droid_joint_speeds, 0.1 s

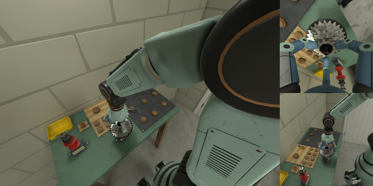R joints -14 -2 128 -1 44 -98, 320 88 143, 3 3 -100, -39 92 2, 45, tips 0 -31 133, 27 15 133, -26 15 133. Torso joints 262. Base. Camera 40 163 645, 57 -40 -71, -58 -82 0

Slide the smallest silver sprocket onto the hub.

[0.08, 0.02, 0.00, 0.15, 0.00, 0.00, 0.79, 0.000, 0.000, 0.000, 0.000, 0.000, 0.000, 0.000, 0.000, 0.000, 0.000, 0.000, 0.000, 0.00]
